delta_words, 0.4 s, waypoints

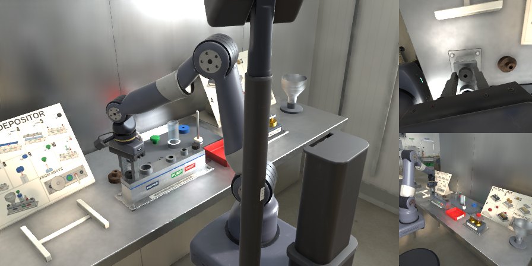R -236 645 1008, 1 100 0, -81 0 58, 38. Base. Camera 1647, -1 45 89, 100 2 0

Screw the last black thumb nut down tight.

R right 0 ccw 50 B500500500
